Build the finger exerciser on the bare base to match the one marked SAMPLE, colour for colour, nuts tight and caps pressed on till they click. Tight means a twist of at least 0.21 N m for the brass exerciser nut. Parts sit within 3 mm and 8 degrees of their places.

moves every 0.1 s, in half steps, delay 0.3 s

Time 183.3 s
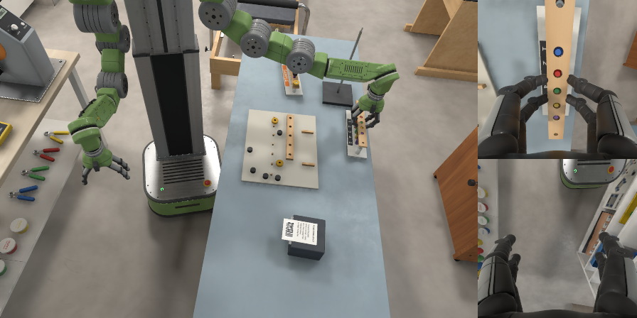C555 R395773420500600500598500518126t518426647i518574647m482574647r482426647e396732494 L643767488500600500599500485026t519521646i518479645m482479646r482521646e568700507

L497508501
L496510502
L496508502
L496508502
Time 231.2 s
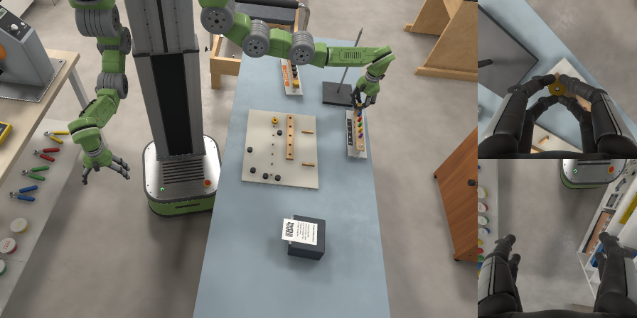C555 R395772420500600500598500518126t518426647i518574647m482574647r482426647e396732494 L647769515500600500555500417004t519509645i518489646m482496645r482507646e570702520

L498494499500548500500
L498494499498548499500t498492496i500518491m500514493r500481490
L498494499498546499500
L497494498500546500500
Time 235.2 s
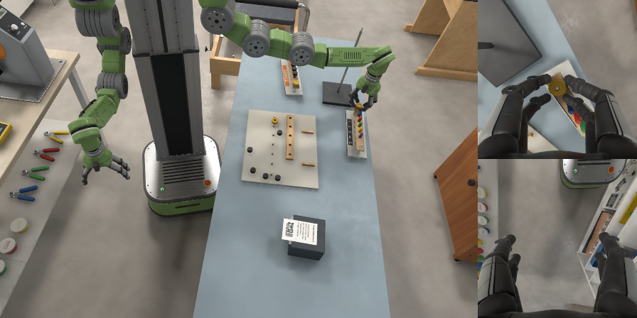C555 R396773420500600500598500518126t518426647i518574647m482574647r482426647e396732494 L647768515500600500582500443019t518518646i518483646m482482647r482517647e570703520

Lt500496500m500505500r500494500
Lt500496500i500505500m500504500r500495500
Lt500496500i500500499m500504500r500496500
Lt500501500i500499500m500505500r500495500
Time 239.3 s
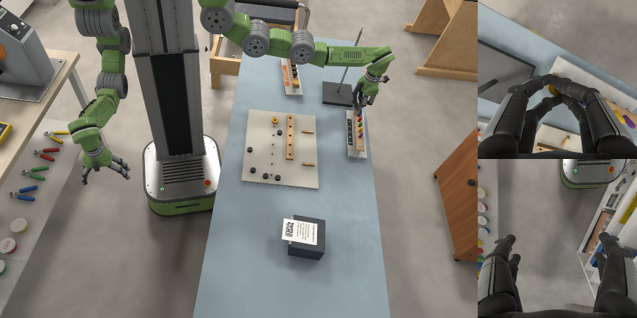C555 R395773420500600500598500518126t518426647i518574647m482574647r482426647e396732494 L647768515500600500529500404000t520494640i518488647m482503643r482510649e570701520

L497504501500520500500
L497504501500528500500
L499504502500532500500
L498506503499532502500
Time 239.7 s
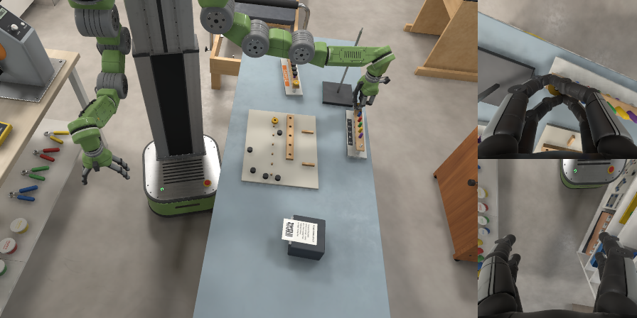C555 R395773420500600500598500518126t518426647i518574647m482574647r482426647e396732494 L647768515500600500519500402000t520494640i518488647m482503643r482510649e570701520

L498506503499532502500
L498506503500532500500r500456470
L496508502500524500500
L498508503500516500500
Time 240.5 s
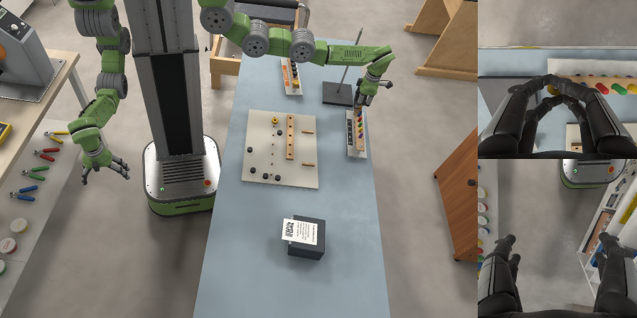C555 R395773420500600500598500518126t518426647i518574647m482574647r482426647e396732494 L647768514500600500484500401000t519495640i518489647m482503643r482510649e570699520

L498510503502518501500r500459472
L498510503501520503500
L496510502500512500500r500458471
L496508502500504500500
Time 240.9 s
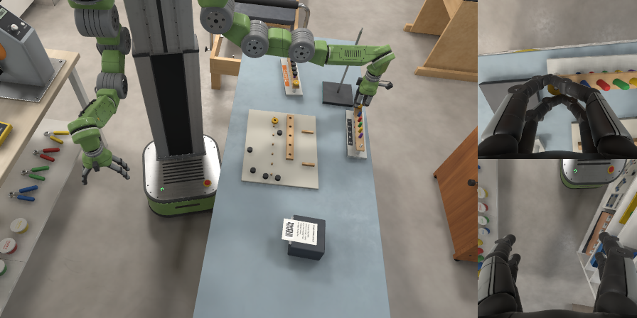C555 R395773420500600500598500518126t518426647i518574647m482574647r482426647e396732494 L647768514501600500475500403000t519495640i518489647m482503643r482508648e570699520

hold
Lt499493496i500533481m500522485r500462476
L499498502t499500499i500524488m500513491r500471484
Lt499506502i500513494m500504497r500481491
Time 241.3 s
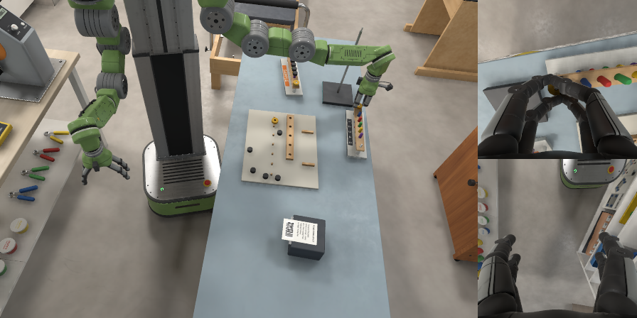C555 R395773420500600500598500518126t518426647i518574647m482574647r482426647e396732494 L647768515500600500468500405000t519495640i518489647m482503643r482510649e570699520

Lt500511504i500505498m500497501r500489495
Lt500509504m500496501r500490495
hold
L499498502t500497498i500515493m500507496r500479489
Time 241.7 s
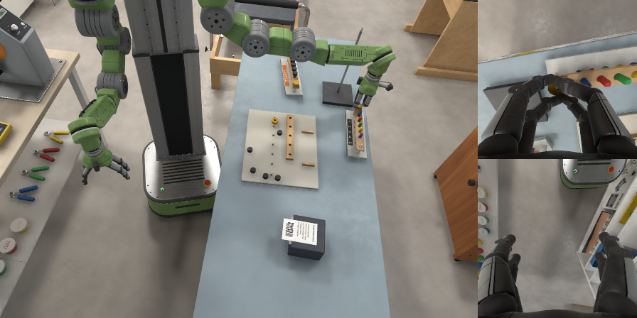C555 R395772420500600500598500518126t518426647i518574647m482574647r482426647e396732494 L647767515500600500468500405000t519499641i518489647m482502643r482510649e571698520

Lt500485492i500528484m500519488r500466479
Lt500479488i500534477m500528481r500458471
Li500531479
hold
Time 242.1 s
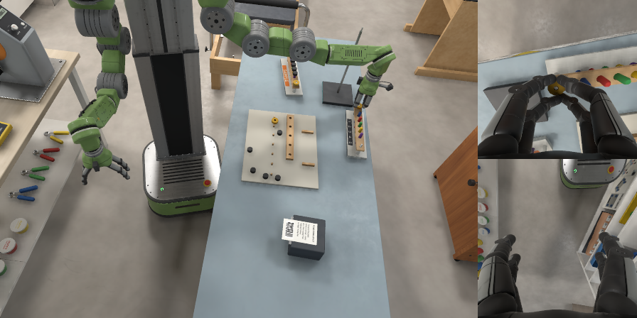C555 R395772420500600500598500518126t518426647i518574647m482574647r482426647e396732494 L647767514500600500467500405000t519504643i518493645m482501642r482509649e571698520

Lt500484491i500529482m500525484r500464475
Lt500495497i500515492m500510494r500479487
Lt500510502i500495500m500489502r500501496
Lt500517503i500487502m500479504r500511499
Li500486502r500511499
Li500490502m500484504r500509501
Lt500502501m500487504
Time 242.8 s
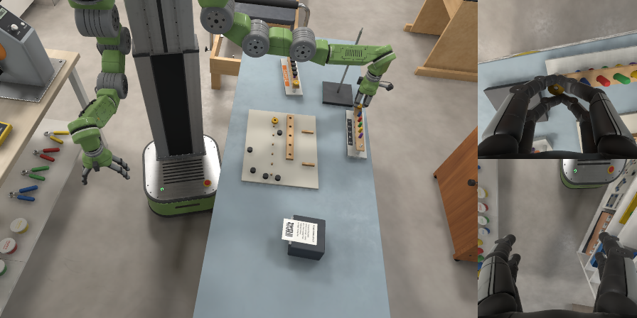C555 R395773420500600500598500518126t518426647i518574647m482574647r482426647e396732494 L647767514500600500467500406000t519508644i518493645m482498642r482510647e571698520

Li500499500
L496500502m500499500r500499500
Lt500499500i500501500m500502500
Lm500503499
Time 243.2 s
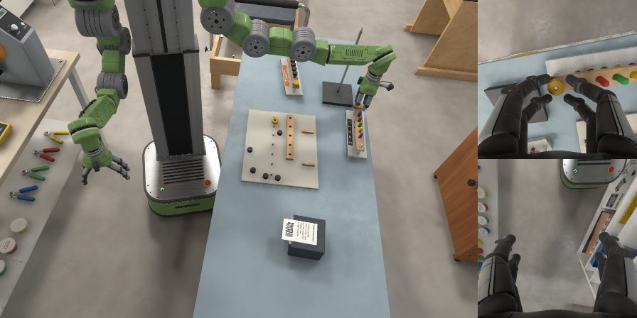C555 R395773420500600500598500518126t518426647i518574647m482574647r482426647e396732494 L647767514500600500467500405023t519520646i518481647m482480647r482519647e571698520

hold
L496498502500480500500m500502500
L496496502499442497500t499499500i500501500r500499500
L496494502499412497500
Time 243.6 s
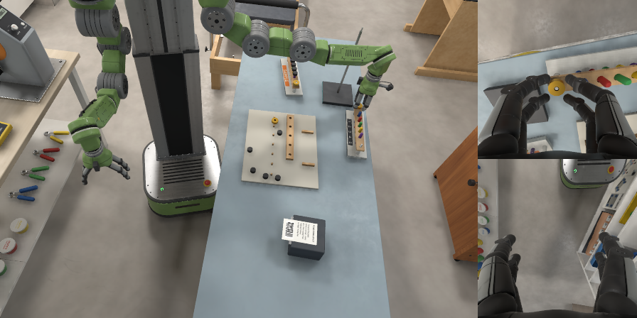C555 R395772420500600500598500518126t518426647i518574647m482574647r482426647e396732494 L647767515500600500468500405022t519519646i518481647m482480647r482518647e571698520

L496496502500402500500m500501500
L497496501500400500500
L497496501500400500500
L497498501500400500500
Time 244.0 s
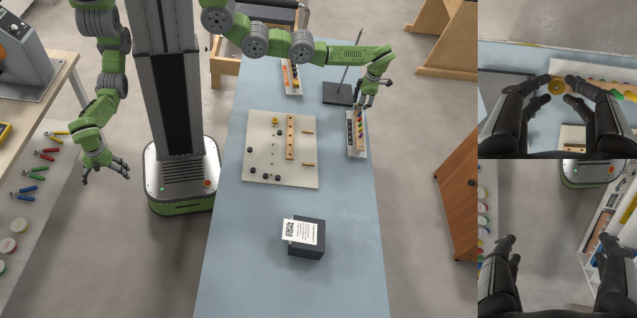C555 R395772420500600500598500518126t518426647i518574647m482574647r482426647e396732494 L647767515501600500505500400020t518518646i518482647m482482647r482518647e570701520

L497498501500398500500
L497498501500400500500
L496498502500400500500
L496496502500400500500t500505500i500495500m500495500r500505500
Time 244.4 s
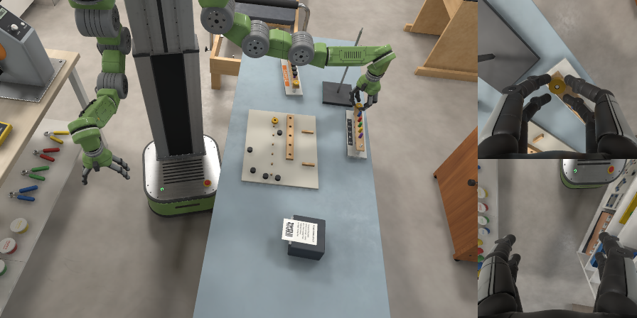C555 R395773420500600500598500518126t518426647i518574647m482574647r482426647e396732494 L647767515500600500572500430020t518518646i518482647m482482647r482517647e570703520

L496496502500400500500t500509500i500491500m500491500r500509500
L497496501500400500500
L497498501500400500500
L495500504500422500500
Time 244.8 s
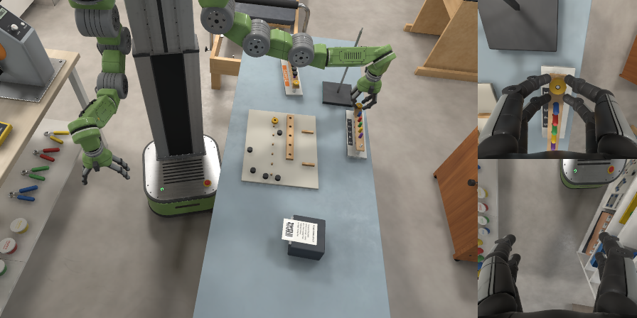C555 R395773420500600500598500518126t518426647i518574647m482574647r482426647e396732494 L647767515500600501600500498021t518519646i518482647m482482647r482518647e570704520

L490500510
L486502517500498500500
L485506519500510500500
L487506515500510500500
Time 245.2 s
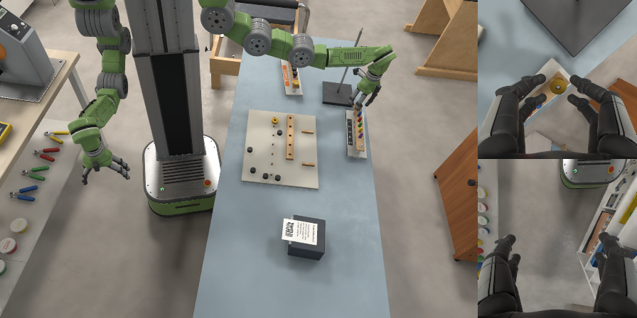C555 R395773420500600500598500518126t518426647i518574647m482574647r482426647e396732494 L647767515499600500577500564037t518527646i518474647m482474647r482526647e570706520

L491506508500508500500
L497504505t500495500i500505500m500505500r500495500
hold
Li500505500m500505500r500495500
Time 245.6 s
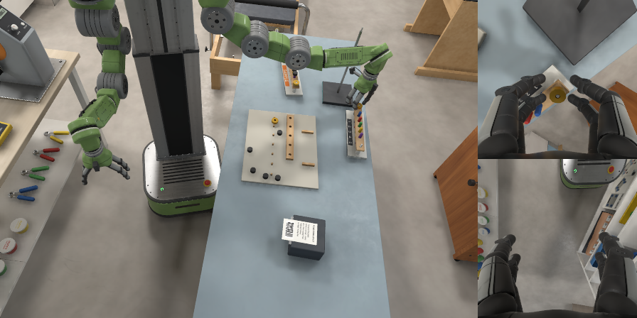C555 R395772420500600500598500518126t518426647i518574647m482574647r482426647e396732494 L644768518499600500580500560037t518527646i518474647m482473647r482526647e568710522

Lt500496500i500505500m500505500r500495500
Lt500496500i500505500m500505500r500494500
Lt500496500i500505500m500505500r500499500
Lt500496500i500506500m500501500
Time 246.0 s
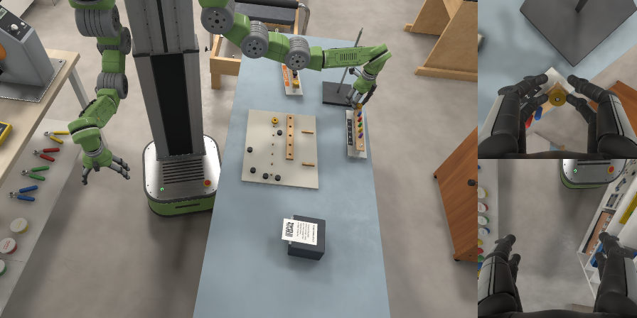C555 R395773420500600500598500518126t518426647i518574647m482574647r482426647e396732494 L645769518499600500581500559028t518522646i518478647m482478647r482522647e568710522

Lt500496500i500506500m500500499r500500499
L497498501t500496500i500506500
Lt500496500i500506499
Lt500496500i500506500
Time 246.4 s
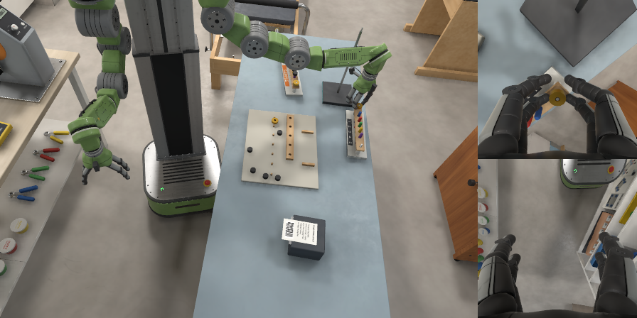C555 R395773420500600500598500518126t518426647i518574647m482574647r482426647e396732494 L645769518499600500581500559018t518517646i518483647m482480647r482522647e568710522

Lt500496500i500505500
Lt500496500i500505500
Lt500496500i500504500
Lt500496500m500499500
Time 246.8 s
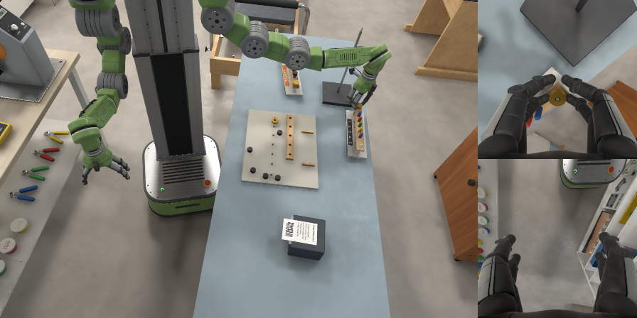C555 R395772420500600500598500518126t518426647i518574647m482574647r482426647e396732494 L645769518499600500581500559006t518512646i518490646m482479646r482522647e568710522

Lt500496500
Lt500498499i500505498m500504499r500495499
Lt501496497i500509495m500508497r500491497
Lt501498498i500507497m500505499r500494498
Lt500497498m500505499r500494498
Lt500496499i500506498
Lt500496499
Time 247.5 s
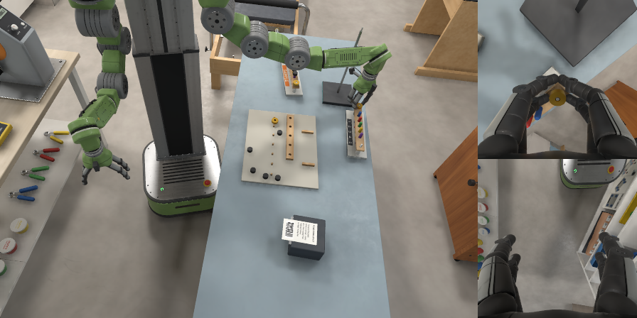C555 R395773420500600500598500518126t518426647i518574647m482574647r482426647e396732494 L645769518499600500581500559000t518508646i518495646m482481646r482521647e568710522

hold
hold
hold
Lt500497499i500505498
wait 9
Lt500498499
Lt500498498
Li500504498
hold
hold
Li500504498
hold
hold
hold
hold
hold
hold
hold
Li500503498
hold
Lt500498499
hold
hold
hold
hold
hold
hold
L497498501500506500500
L499498502500512500500
L499496502498514499500
L499496502498514499500
L499498502500512500500
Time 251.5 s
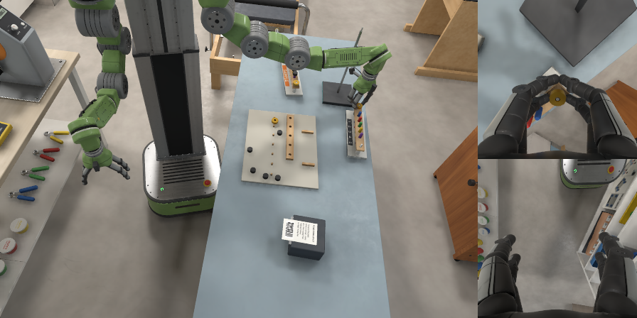C555 R395773420500600500598500518126t518426647i518574647m482574647r482426647e396732494 L645769518499600501582500558000t518509646i518496646m482481646r482521646e568710522

L499498502500512500500
L499498502501514498500
L499498502501514498500
L499498502500514500500
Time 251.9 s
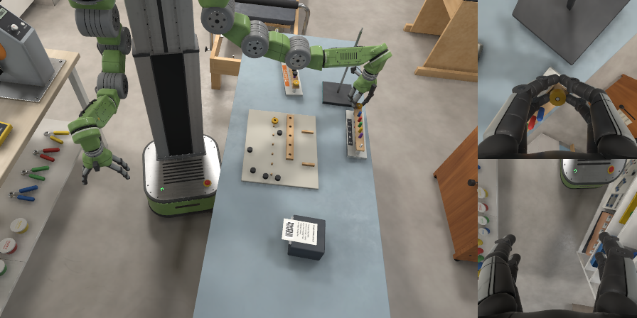C555 R395772420500600500598500518126t518426647i518574647m482574647r482426647e396732494 L645769519499600500588501548000t518509646i518496646m482481646r482521646e568709522

L499498502500514500500
L499498502500514500500
L499498502500514500500
L498498503500514500500
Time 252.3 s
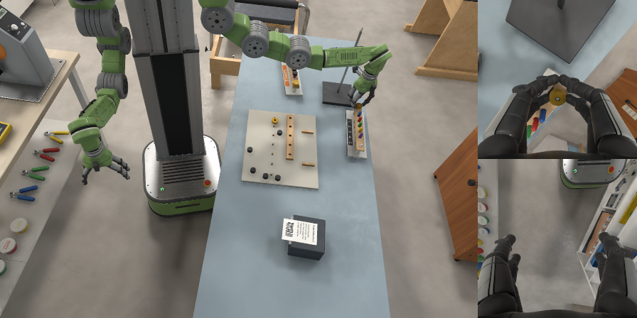C555 R395773420500600500598500518126t518426647i518574647m482574647r482426647e396732494 L646769519500600501592500539000t518509646i518496646m482481646r482521646e569708522

L498498503500514500500
L499498502500514500500
L499496502498514499500
L499496502498514499500
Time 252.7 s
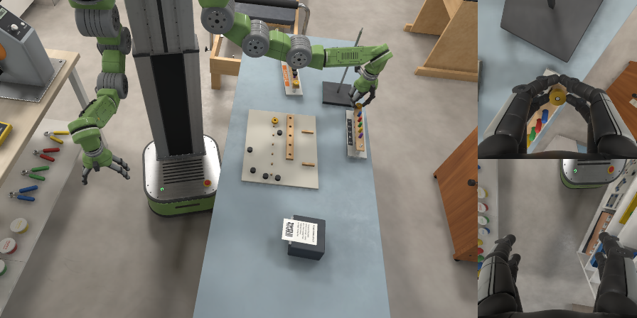C555 R395773420500600500598500518126t518426647i518574647m482574647r482426647e396732494 L646769519500600501595500530000t518509646i518496646m482481646r482522647e569707522

L498498503500514500500
L498498503500514500500
L498496503500514500500
L500496504500512500500
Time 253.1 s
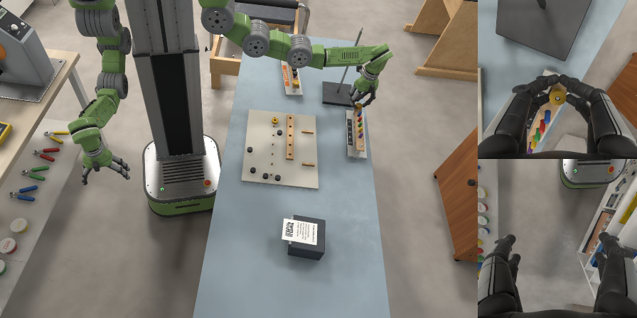C555 R395773420500600500598500518126t518426647i518574647m482574647r482426647e396732494 L646769519500600500598500521000t518509646i518496646m482481646r482522647e569707522

L500498504501512498500
L500498504501514498500
L500496504500514500500
hold
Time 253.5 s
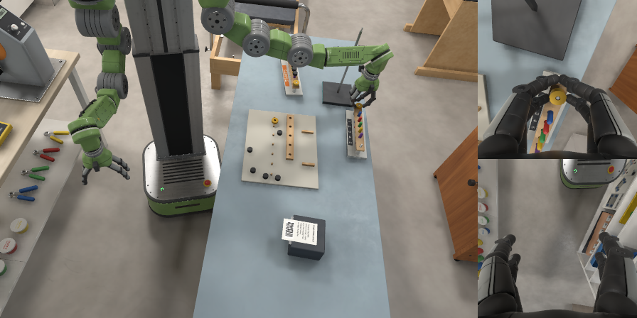C555 R395773420500600500598500518126t518426647i518574647m482574647r482426647e396732494 L647769519499600500599501511000t518509646i518496646m482481646r482521646e570706522

Lt500497499
L497498501
hold
hold
